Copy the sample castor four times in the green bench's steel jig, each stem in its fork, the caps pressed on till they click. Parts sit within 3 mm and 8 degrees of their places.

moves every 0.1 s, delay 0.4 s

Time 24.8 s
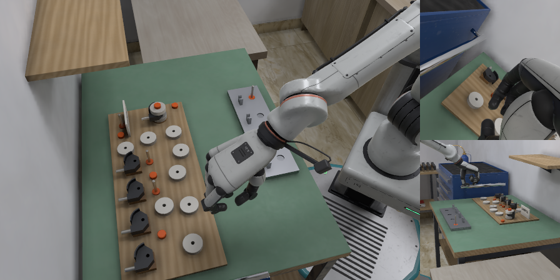C550 R510676349491600496409490460008t524545655i525588656m509562605r486557594l470555585e632576404

R454509525499491501500
R454508526500491501500
R455506525500492501500
R459504523499493501500
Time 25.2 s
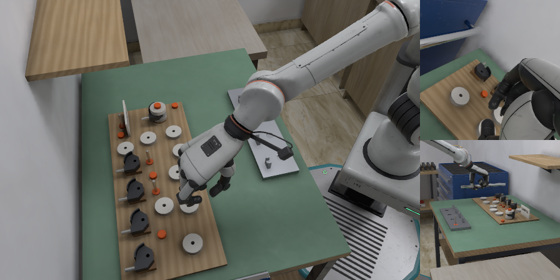C550 R495681357492600496413491451008t524545655i525588656m509562605r486557594l470555585e618579401

R466504519499495501500
R476506513500497501500
R486508508
R494505505
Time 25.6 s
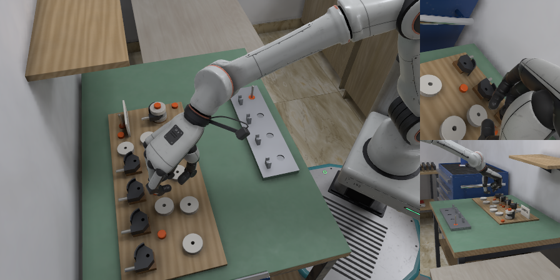C550 R475685369493600495421491440008t524545655i525588656m509562605r486557594l470555585e598586403

R499501502
hold
R501499499500500501500
hold
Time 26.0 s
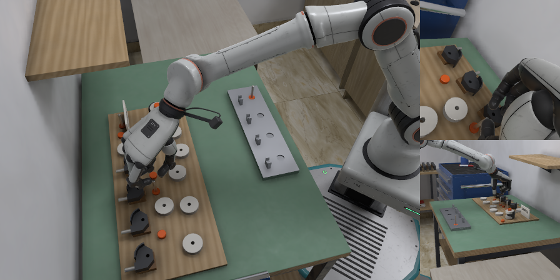C550 R463688375494600494424491435008t524545655i525588656m509562605r486557594l470555585e586593406

hold
R501502500
R501506500
R501509500
